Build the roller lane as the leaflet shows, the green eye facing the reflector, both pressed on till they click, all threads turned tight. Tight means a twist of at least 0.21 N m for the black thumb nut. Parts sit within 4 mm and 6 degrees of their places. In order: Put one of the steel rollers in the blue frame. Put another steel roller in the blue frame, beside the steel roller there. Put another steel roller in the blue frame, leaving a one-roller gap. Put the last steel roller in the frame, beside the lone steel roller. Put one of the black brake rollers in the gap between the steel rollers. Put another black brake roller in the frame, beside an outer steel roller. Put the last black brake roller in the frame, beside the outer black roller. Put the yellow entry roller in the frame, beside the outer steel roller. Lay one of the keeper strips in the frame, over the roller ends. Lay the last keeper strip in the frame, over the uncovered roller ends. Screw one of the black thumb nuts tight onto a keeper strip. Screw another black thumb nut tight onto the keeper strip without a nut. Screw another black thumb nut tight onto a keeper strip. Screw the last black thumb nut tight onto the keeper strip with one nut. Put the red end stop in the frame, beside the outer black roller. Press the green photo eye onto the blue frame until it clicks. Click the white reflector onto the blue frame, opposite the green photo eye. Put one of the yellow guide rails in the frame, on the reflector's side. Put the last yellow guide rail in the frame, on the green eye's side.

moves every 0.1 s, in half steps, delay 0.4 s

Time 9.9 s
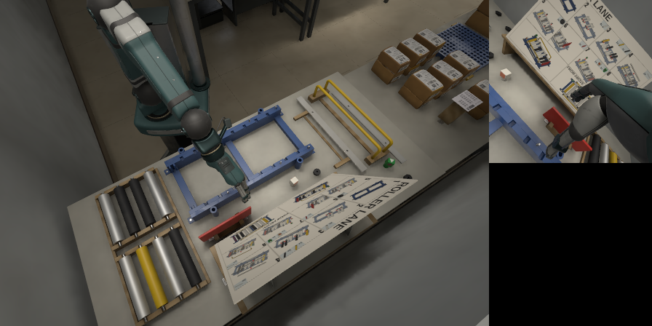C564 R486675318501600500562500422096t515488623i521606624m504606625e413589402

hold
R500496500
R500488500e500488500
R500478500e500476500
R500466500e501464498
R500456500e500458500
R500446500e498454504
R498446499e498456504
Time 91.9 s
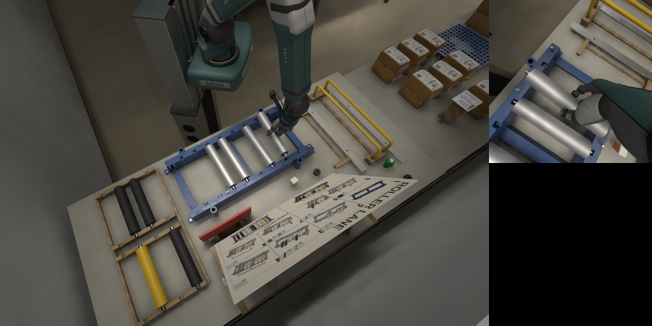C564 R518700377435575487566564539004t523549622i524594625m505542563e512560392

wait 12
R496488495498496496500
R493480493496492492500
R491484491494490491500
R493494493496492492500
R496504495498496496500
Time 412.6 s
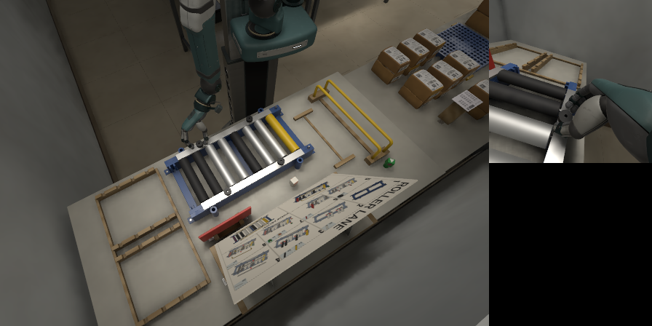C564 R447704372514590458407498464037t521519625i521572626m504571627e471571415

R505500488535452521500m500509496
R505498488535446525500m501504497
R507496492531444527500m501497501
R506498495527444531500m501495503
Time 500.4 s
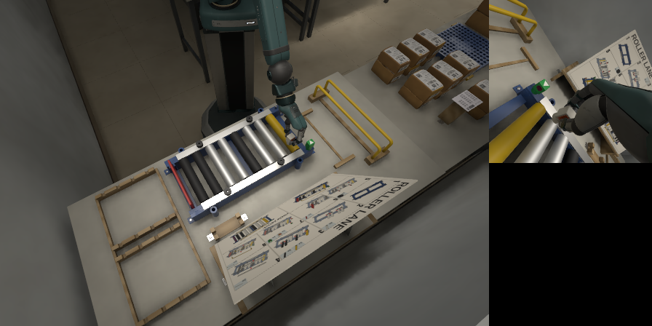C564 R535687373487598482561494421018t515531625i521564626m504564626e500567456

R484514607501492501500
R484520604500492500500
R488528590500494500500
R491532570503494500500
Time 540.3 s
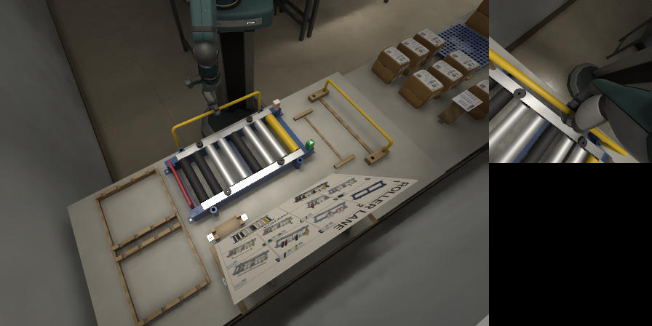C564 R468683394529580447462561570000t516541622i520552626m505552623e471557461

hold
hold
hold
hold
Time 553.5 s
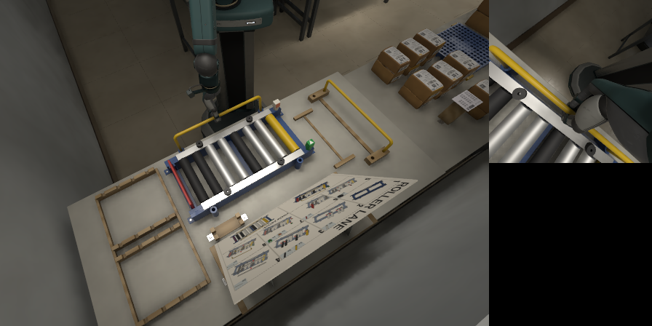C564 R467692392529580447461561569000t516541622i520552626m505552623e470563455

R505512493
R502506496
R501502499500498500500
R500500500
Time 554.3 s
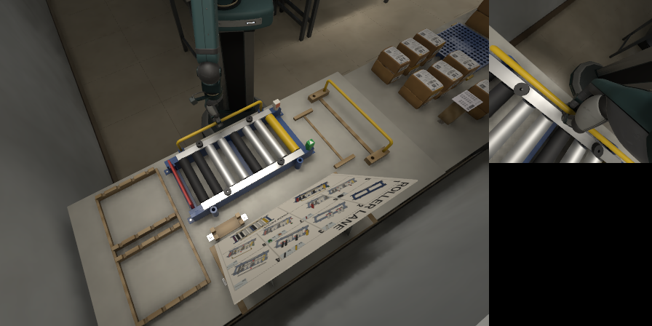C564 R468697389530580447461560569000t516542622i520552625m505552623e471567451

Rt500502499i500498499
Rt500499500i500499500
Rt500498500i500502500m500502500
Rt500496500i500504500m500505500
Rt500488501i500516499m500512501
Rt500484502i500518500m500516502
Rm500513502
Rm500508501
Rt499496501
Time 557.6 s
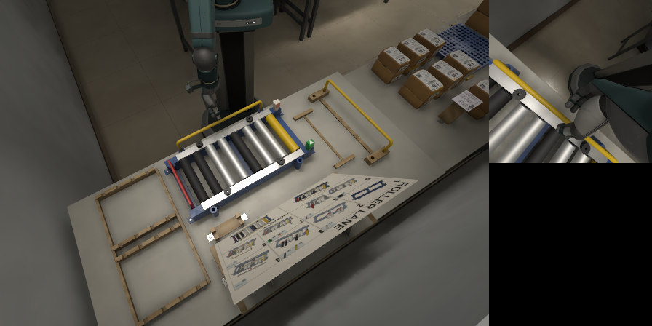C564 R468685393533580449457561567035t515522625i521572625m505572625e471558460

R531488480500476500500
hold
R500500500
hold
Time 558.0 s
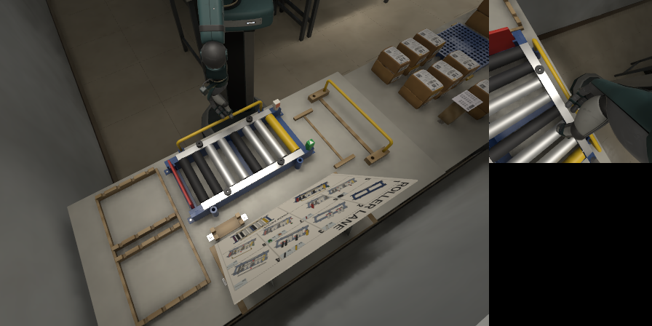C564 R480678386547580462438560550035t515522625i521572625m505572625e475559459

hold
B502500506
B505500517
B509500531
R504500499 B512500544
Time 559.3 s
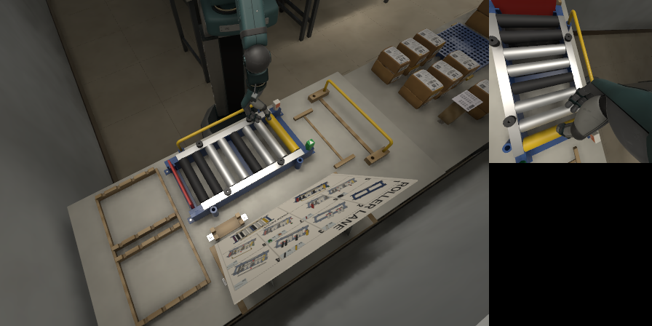C564 R518677381556580477426560530035t515522625i521572625m505572625e497559451

B520502571
R500498500 B518501564
B516501555
B513501545
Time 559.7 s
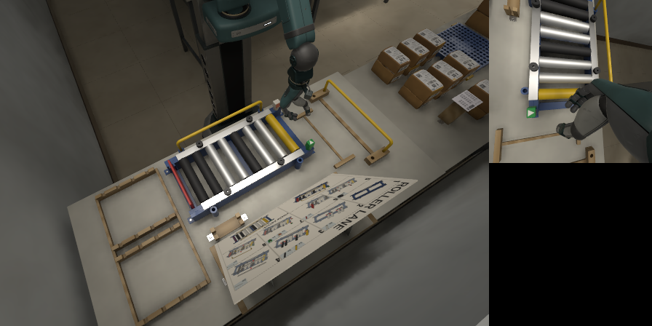C564 R553678386559580490421560513035t515522625i521572625m505572625e516559449

R498500498 B510501533
B506500520
hold
R496500498
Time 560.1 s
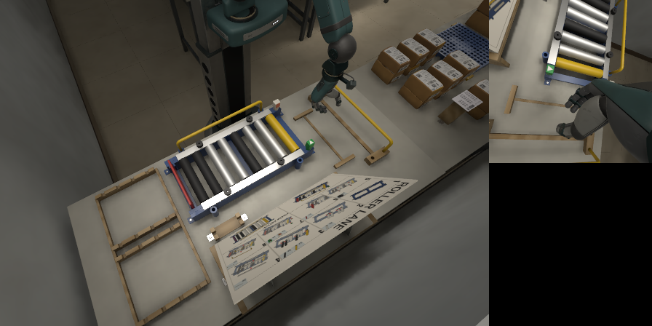C564 R578677395560580501420560498035t515522625i521572625m505572625e529559450

hold
hold
hold
R524510505500486500500t500502500i500499500
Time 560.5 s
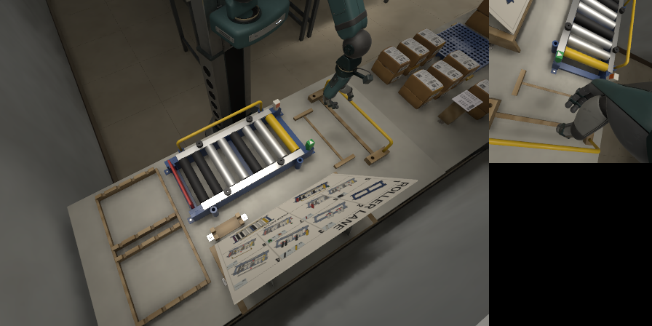C564 R585678398560580504420560494035t515522625i521572625m505572625e532559450

R548520512500470500500t501506499i500496499m500498499
R575532519500456500500t500501500i500499500m499500500
R587538523500450500500t500504499i500498500m500498500
R579540523500454500500t500499500i500501500m500501500
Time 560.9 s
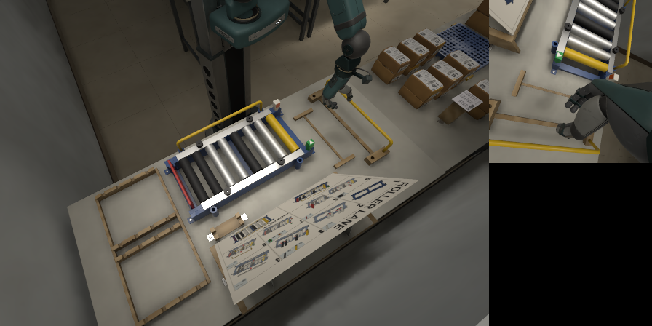C564 R585678398560580504421560494035t515522625i521572625m505572625e533560450

R561538520500464500500t500504500i500498500m500499500
R534532511500480500500t500499500i499500500
R512524504500492498500
R500514500
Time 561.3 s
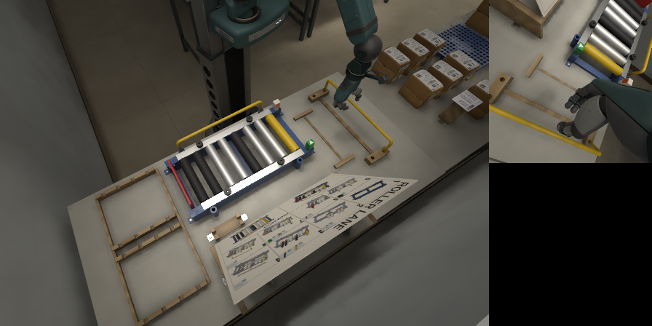C564 R600684403555580523426560469029t515526624i521569625m504570625e543568448

hold
R500500500i501500500
R500500500500500500500
R502502500
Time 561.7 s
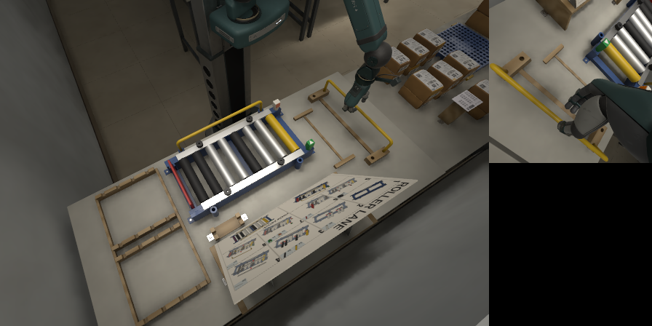C564 R606691405552580530431560460029t515525624i521569625m504570625e547573447

R506516504
R514532510500498500500
R516538511500496500500
R516536509
R512528508500498500500
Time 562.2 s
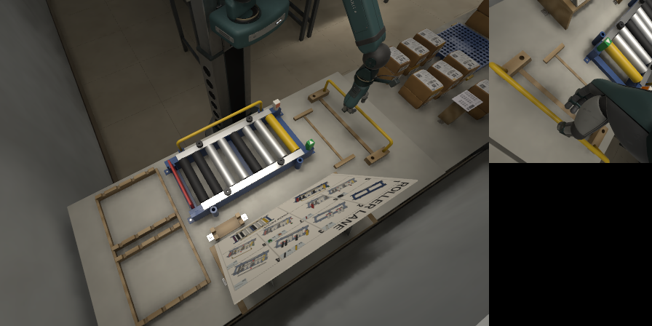C564 R606691405552580530431560460030t515525624i521569625m504570625e547574447

R510520506
R506510504500498500500
hold
hold
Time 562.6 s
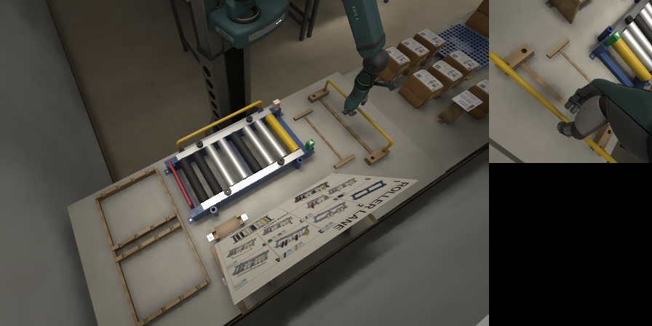C564 R610699407551580531432560459030t515525624i521569625m504570625e551579446

hold
Rt500503500i500496500m500496500
hold
Rt500503500i500496500m500495500
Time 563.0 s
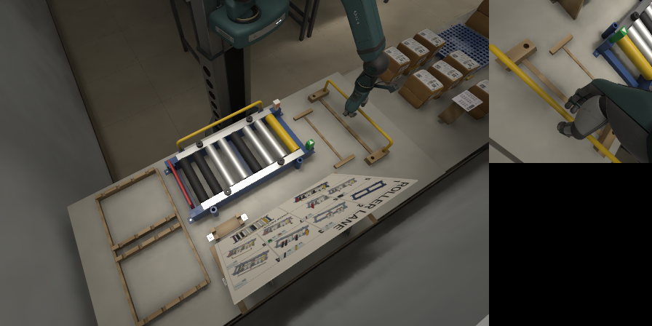C564 R611701408551580532432560458030t515525624i521569625m504570625e552580446

Rt500503500i500496500m500495500
Ri500496500m500495500
Rt500503500i500495500m500495500
Rt500503500i500495500m500495500
Rt500503500i500495500m500495500
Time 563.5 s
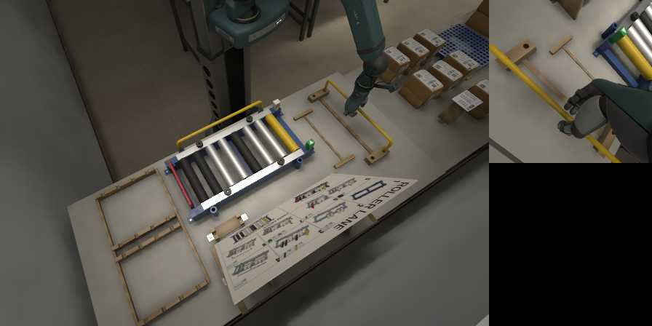C564 R611701408551580532432560458022t515528624i521565625m504565625e552580446

Rt500503500i500495500m500495500
Rt500503500i500495500m500495500
Rt499500500i500499500m500499500
Rt500505499i499497499m500499499
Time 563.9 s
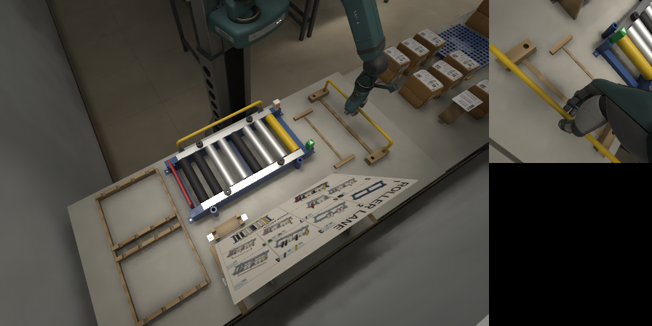C564 R611701408551580532432560458013t515531624i521559625m504559625e552580446

Rt501510497i499495497m500498498
Rt501512496i499493497m500497498
hold
Rt501511497i500492497m500495498
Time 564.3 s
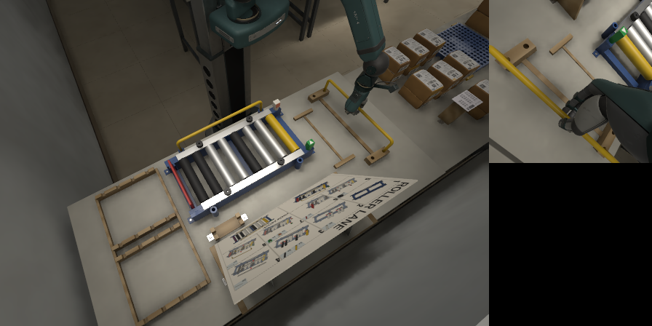C564 R611701408551580532432560458010t515531624i522556626m504556626e552580446

hold
hold
Ri499493498
hold
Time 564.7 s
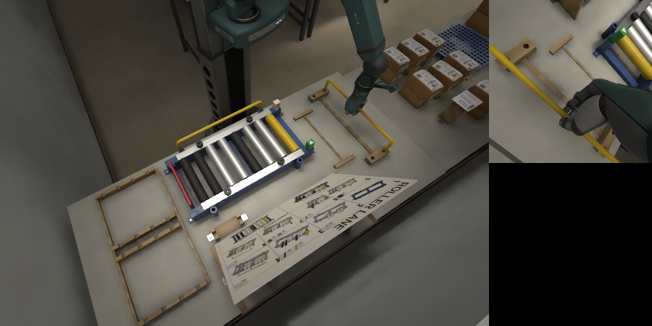C564 R611701408551580532432560458008t515534624i521556625m504556625e552580446

hold
hold
hold
hold
hold
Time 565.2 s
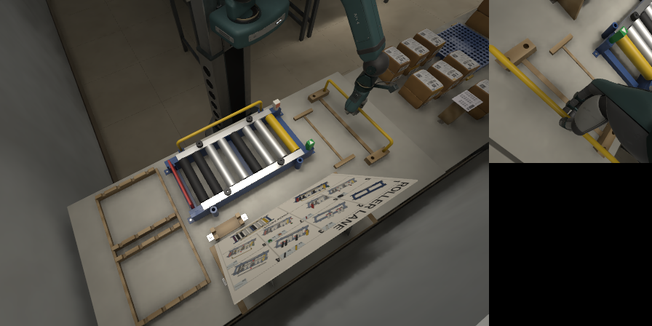C564 R611701408551580532432560458007t515533624i521556626m504556625e552580446

hold
hold
R500494500
R500490500
R500486500
R498486500
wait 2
R500498500
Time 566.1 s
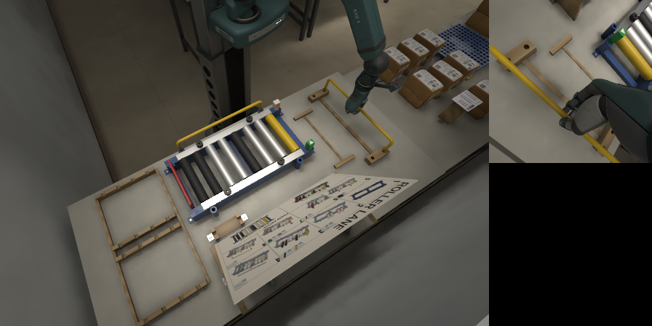C564 R611699408551580532432560458007t516534624i521556626m504556625e552579446

hold
R500496500
R500480500
R496462500
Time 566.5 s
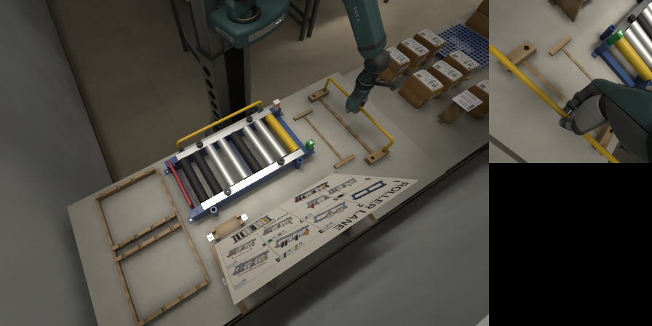C564 R611698408551580532432560458007t516534624i521556626m504556625e551578447

R482446497
R462440493500502500500
R433444484500506500500
R409454477500510500500
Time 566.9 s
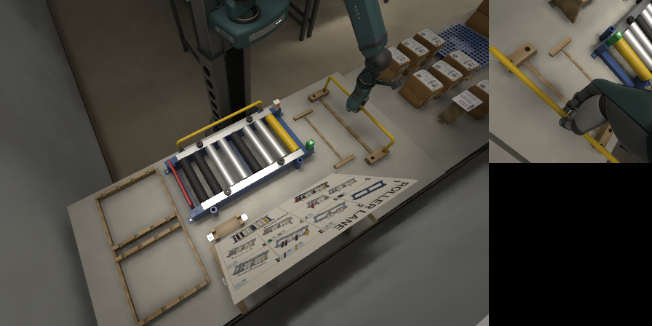C564 R611695408551580532432560458007t516534624i521556626m504556625e550576447

R397462474500512500500
R395466470500516500500
R399470468500520500500
R403474463500526500500
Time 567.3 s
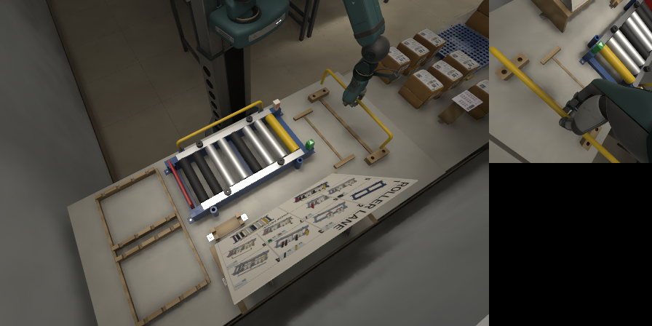C564 R598684405552580530431560460007t516534624i521556626m504556625e540565449

R405476459502530500500
R408480457502532502500
R410484455502536500500
R414486453500538500500
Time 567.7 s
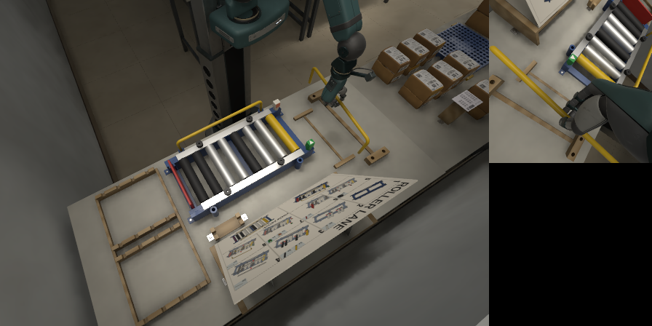C564 R577677398556580521426560470007t516534624i521556626m504556625e528557449

R416488449500538500500
R418490447500538500500
R418492441500538500500
R420496437500540500500
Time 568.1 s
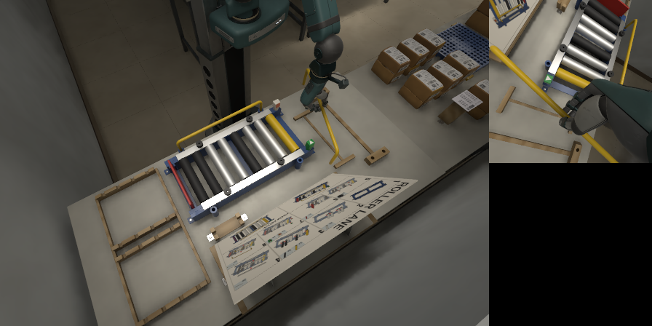C564 R558674388560580507421560490007t516534624i521556626m504556625e518554448

R422500433500540500500
R421502429500538500500
R423504423500538500500
R425508421500538500500
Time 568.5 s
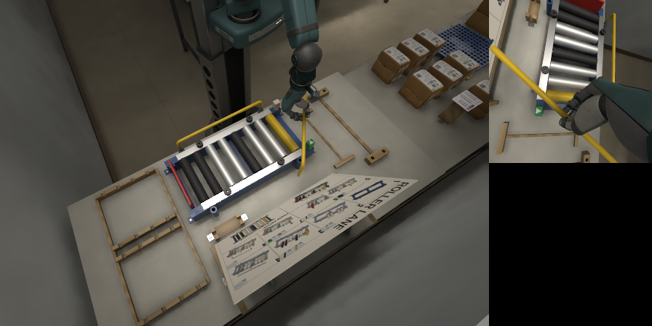C564 R541672375559580490421560512007t516534624i521556626m504556625e512555444

R431512418500538500500
R433514418500536500500
R437516414498536500500
R441518414498534500500
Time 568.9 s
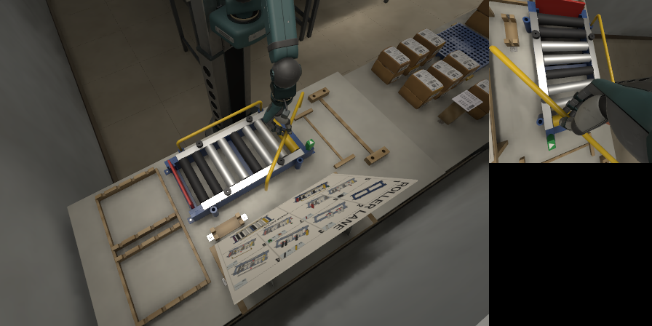C564 R525673359555580475428560534007t516534624i521556626m504556625e506561435

R449522424498532500500
R460526437498532500500
R477526463498528500500
R492522486500524500500
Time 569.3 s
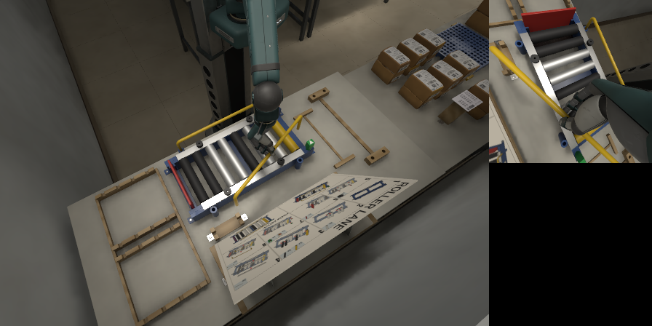C564 R511677341546580462438560551007t516534624i521556626m504556625e501572424

R500512498500520500500
R502504502498516500500
R502500502498512500500
R502498502500508500500
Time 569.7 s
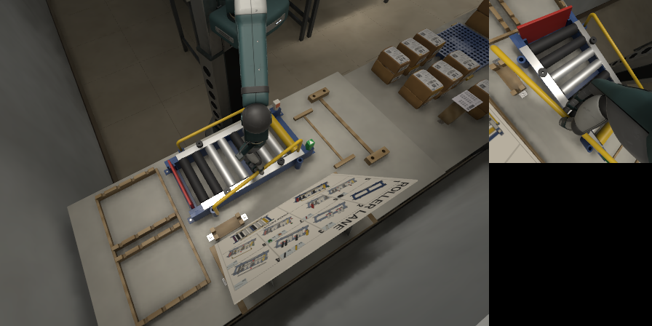C564 R505682331538580453450560563007t516534624i521556626m504556625e499580418

R500498500500506500500
R500500500500504500500
hold
hold
